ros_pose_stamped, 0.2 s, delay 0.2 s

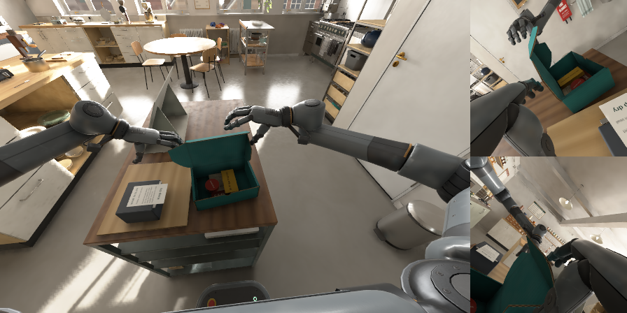R 545 -63 1085, 15 65 -75, 8 75 66, 96, tips 17 -10 123, 29 102 125, 6 103 125, -18 103 121. L 549 230 995, 2 -12 -99, -20 97 -12, 96, tips 17 37 106, 32 -130 106, 6 -131 107, -20 -130 104. Base. Camera 131 -7 1413, 69 -6 -73, -9 -100 0
right_pose: {position: {x: 0.5452, y: -0.0630, z: 1.0849}, orientation: {x: 0.063, y: 0.933, z: 0.350, w: 0.057}}
right_gripper: {position: 0.0960}
right_thumb: {thumb_x: 0.0171, thumb_y: -0.0098, thumb_z: 0.1228}
right_index: {index_x: 0.0287, index_y: 0.1023, index_z: 0.1248}
right_middle: {middle_x: 0.0056, middle_y: 0.1031, middle_z: 0.1248}
right_ring: {ring_x: -0.0176, ring_y: 0.1030, ring_z: 0.1214}
left_pose: {position: {x: 0.5486, y: 0.2298, z: 0.9952}, orientation: {x: -0.099, y: 0.993, z: -0.060, w: 0.002}}
left_gripper: {position: 0.0960}
left_thumb: {thumb_x: 0.0169, thumb_y: 0.0367, thumb_z: 0.1065}
left_index: {index_x: 0.0318, index_y: -0.1299, index_z: 0.1061}
left_middle: {middle_x: 0.0056, middle_y: -0.1308, middle_z: 0.1071}
left_ring: {ring_x: -0.0205, ring_y: -0.1305, ring_z: 0.1038}
base: {forward: 0.0000, left: 0.0000, turn_left: 0.000}

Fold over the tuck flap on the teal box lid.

right_pose: {position: {x: 0.5376, y: -0.0598, z: 1.0673}, orientation: {x: 0.053, y: 0.934, z: 0.352, w: 0.034}}
right_gripper: {position: 0.0954}
right_thumb: {thumb_x: 0.0170, thumb_y: -0.0097, thumb_z: 0.1234}
right_index: {index_x: 0.0283, index_y: 0.1033, index_z: 0.1247}
right_middle: {middle_x: 0.0056, middle_y: 0.1033, middle_z: 0.1248}
right_ring: {ring_x: -0.0177, ring_y: 0.1032, ring_z: 0.1214}
left_pose: {position: {x: 0.5272, y: 0.2532, z: 1.0007}, orientation: {x: -0.187, y: 0.982, z: -0.029, w: 0.002}}
left_thumb: {thumb_x: 0.0170, thumb_y: 0.0369, thumb_z: 0.1064}
left_index: {index_x: 0.0315, index_y: -0.1295, index_z: 0.1067}
left_ring: {ring_x: -0.0205, ring_y: -0.1303, ring_z: 0.1040}
